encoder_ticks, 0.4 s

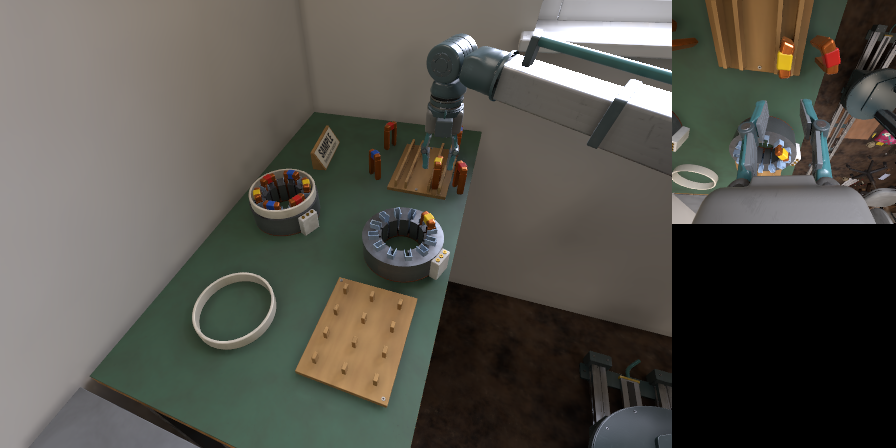R joints 21 96 147 147 0 -96 60, 749 -268 121, 0 1 -100, -99 -16 0, 40. Torso joints 581. Base. Camera 664 434 620, 33 -63 -70, -92 -38 -9
2288,3139,147,147,2052,956,2728,40,581,0,0,2048

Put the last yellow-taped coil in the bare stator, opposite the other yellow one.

2325,3134,158,158,2045,965,2782,40,581,0,0,2048
